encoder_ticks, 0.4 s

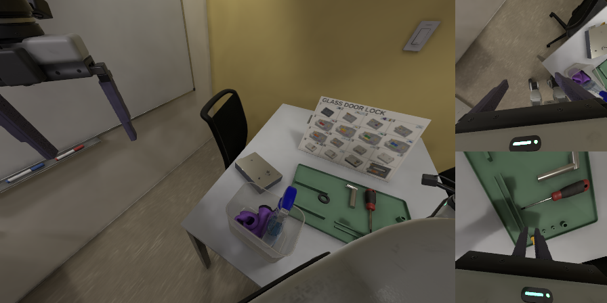R joints 55 128 -103 105 -75 45 -38, 84 -627 79, 1 0 -100, 11 -99 0, 17. L joints 128 25 -105 83 -57 97 -125, 465 121 407, 0 0 -100, 0 -100 0, 128. Torso joints 373. Base. Head -23 43. Camera 146 -32 597, 67 -29 -68, -39 -92 0
2673,3503,875,3246,1190,2563,1619,17,3500,2334,856,2991,1401,3148,629,128,373,0,0,2048,1787,2537

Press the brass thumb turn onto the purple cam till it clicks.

2727,3519,796,3180,1217,2557,1361,17,3501,2334,856,2990,1402,3149,628,128,372,0,0,2048,1787,2537
